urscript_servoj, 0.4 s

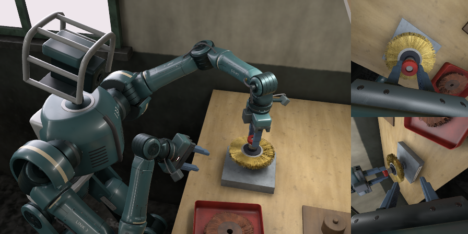R joints 57 6 -38 125 -133 99 114, 411 59 997, 47 65 -60, -35 -48 -80, 50. L joints 121 33 -109 73 -65 98 70, 528 220 1000, -3 1 -100, 54 -84 -3, 35. Torso joints 258. Base. Camera 737 -723 1800, -37 71 -60, 89 45 -2
servoj([0.9950, 0.1131, -0.6690, 2.1839, -2.3243, 1.7302, 1.9892]) # right
rq_move(139) # right
servoj([2.1073, 0.5756, -1.8999, 1.2677, -1.1308, 1.7159, 1.2145]) # left
rq_move(173) # left
set_torso([0.258])
set_base([0.000, 0.000, 0.0000])

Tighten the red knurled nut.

servoj([0.9963, 0.1123, -0.6683, 2.1822, -2.3234, 1.7306, 1.9889]) # right
servoj([2.0518, 0.5848, -1.8051, 1.2556, -1.1881, 1.7622, 0.2848]) # left
rq_move(253) # left
set_base([0.000, 0.000, 0.0001])
